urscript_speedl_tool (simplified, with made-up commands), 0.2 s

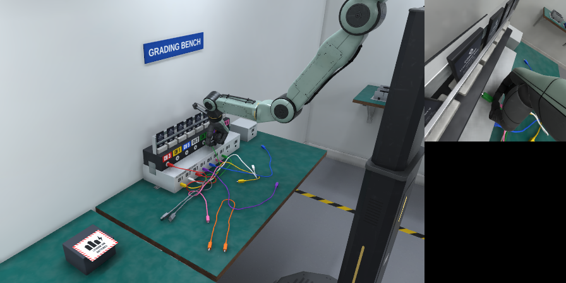R 4 760 1470, -29 94 -19, 60 34 72, 0, tips 22 47 130, 25 64 132, 8 54 76, -14 51 67. Base. Camera 860, 1 45 90, 100 -2 0

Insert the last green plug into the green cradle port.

speedl(in_tool([0.000, 0.000, 0.000, 0.00, 0.00, 0.00]), a=5)
rq_move(255)
set_thumb([0.010, 0.026, -0.025])
set_index([0.010, -0.025, -0.025])
set_middle([0.000, 0.000, 0.000])
set_ring([0.000, 0.000, 0.000])
set_base([0.000, 0.000, 0.00])
